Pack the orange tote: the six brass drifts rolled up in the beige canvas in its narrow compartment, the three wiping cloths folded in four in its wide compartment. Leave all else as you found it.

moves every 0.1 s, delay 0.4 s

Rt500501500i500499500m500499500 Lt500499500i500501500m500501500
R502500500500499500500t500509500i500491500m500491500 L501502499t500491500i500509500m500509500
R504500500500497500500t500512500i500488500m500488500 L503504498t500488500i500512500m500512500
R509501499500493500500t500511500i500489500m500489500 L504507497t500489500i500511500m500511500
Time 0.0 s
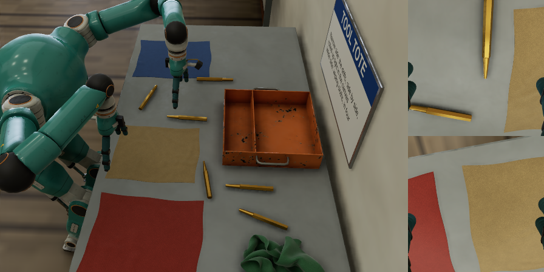C546 R431723459501600501515499599126t500425646i512574647m488574647e390678398 L478726531500600500485500401126t500575645i512426647m488426647e460680602

R514501498500489500500t500508499i500490499m500490499 L504508497t500492500i500511500m500511500
R517501498500486500500t500506500i500489500m500489500 L504508497500499500500t500493500i500511500m500511500
R520501498500485500500t500506500i500489500m500489500 L505507497t500494500i500511500m500511500
R522501498500483500500t500506500i500488500m500488500 L505507497t500494500i500511500m500511500
R523501498500483500500t500507500i500489500m500489500 L504507497t500494500i500511500m500511500
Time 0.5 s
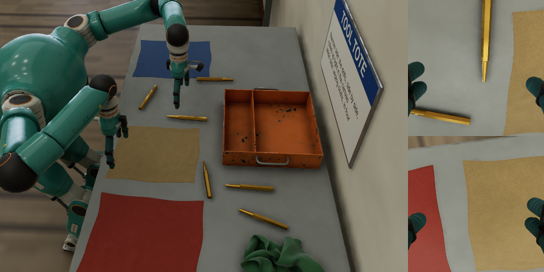C546 R434724459501600501508499600106t500438646i512561647m488561647e392679398 L479728530500600500486500401107t500563646i512439647m488439647e460681602

R522501498500483500500t500508500i500489500m500489500 L504507497t500493500i500511500m500511500
R522501498500483500500t500509500i500488500m500488500 L504507497500499500500t500492500i500511500m500511500
R522501497500483500500t500509500i500488500m500488500 L504508497t500491500i500512500m500512500
R522502498499482500500t500509500i500488500m500488500 L505508497t500491500i500512500m500512500
R522502498500482499500t500508500i500495500m500495500e513500508 L505507497t500491500i500506500m500506500
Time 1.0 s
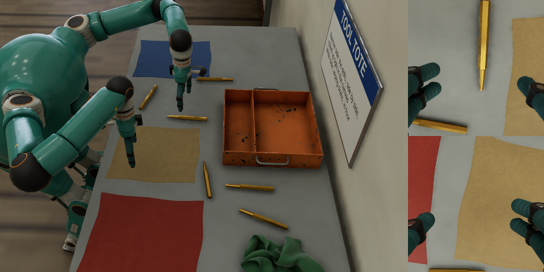C546 R445724458500600501478499598079t500447646i512544647m488544647e399681400 L481732529500600500486500401080t500553646i512456647m488456647e461683600

R522501498500483499500t500511500i500494500m500494500e513501508 L504507497t500490500i500506500m500506500
R522500497500483500500t500512500e513504507 L504507497t500488500
R522501498500483500500t500501500i500498500m500498500e515504509 L504507496500499500500t500495499i500502499m500502499
R523502498500483499500t500509498i500492498m500492498e513504508 L504507496t500491498i500509498m500509498
R522502498500483499500t500505500i500499500m500499500e513502509 L504507497t500495500i500501500m500501500
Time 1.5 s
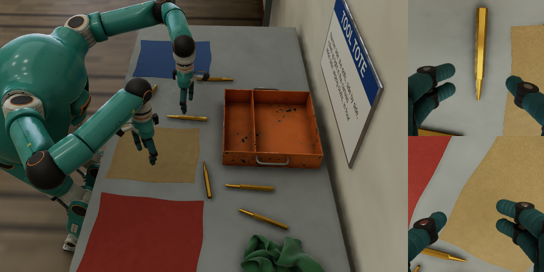C546 R457725457500600501448499585052t500461646i512529647m488529647e406683404 L484736527500600501487500401053t500540646i512470647m488470647e462685598

R522501497500483500500t500510498i500494499m500494499 L503505499t500490498i500506499m500506499
R522501498500483500500t500501501i500503501m500503501 Lt500481494i500512496m500512496
R522501498500483500500t500499500 L500500500t500501500i500497500m500497500
R522501498500482500500 Lt500507502
R522501497499482499500t500499500i500502500m500502500
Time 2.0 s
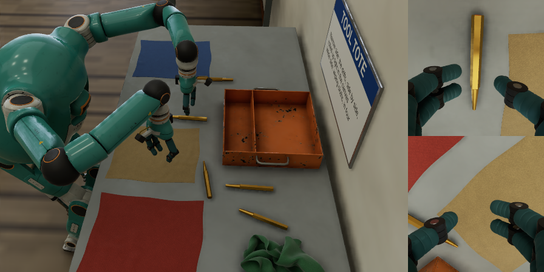C546 R469725455500600501424499565034t500473645i512523646m488523646e413685408 L486740525500600501488501401034t500527645i512476646m488476646e463687596

R522501498499483499500 Li500496501m500496501
R522501498500483500500
R523501498500483500500
R523504497500483499500
R522509498500483499500
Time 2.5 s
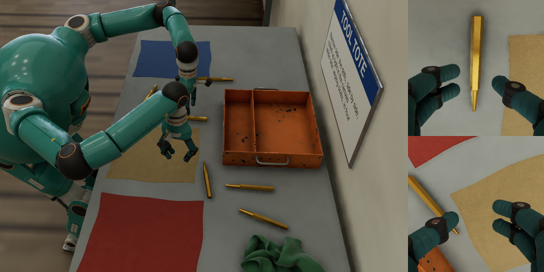C546 R481726454500600500407500537036t500473645i512526647m488526647e421687414 L486740525500600501488501401035t500526645i512475646m488475646e463687596

R522516497500484500500
R521522498500486500500
R518523498500489499500
R514521498500491499500
R511516498500493500500
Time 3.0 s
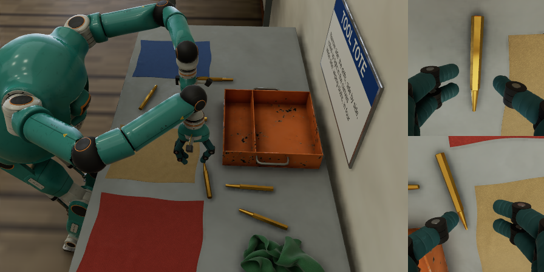C546 R492728453500600500400500509036t500473645i512526647m488526647e428689421 L486740525500600501488501401036t500527645i512474646m488474646e463687596

R508511499500495500500
R505506499
hold
hold
R500501500 L500501500
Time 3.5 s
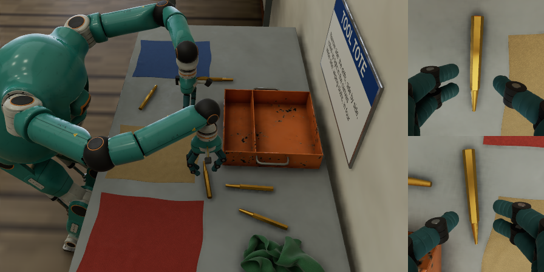C546 R501739451499600500401499488036t500473645i512526647m488526647e432694426 L486740525500600501488501401036t500527645i512474646m488474646e463687596

R500505500 L500505500
R500509500e500501499 L500509500
R500513500e499502498 L500513500
R500515500 L500516500
R500518500 L500517500
R500516500 L500516500
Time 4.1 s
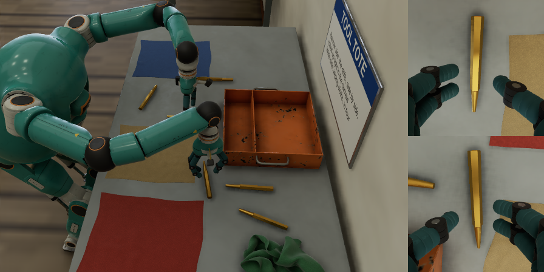C546 R502741451500600500401500487036t500473645i512526647m488526647e433695427 L486741525500600501488501401036t500527645i512474646m488474646e463687596

R500513500 L500513499
R500508500 L500509499499500500500
R500504500
L500501501
hold
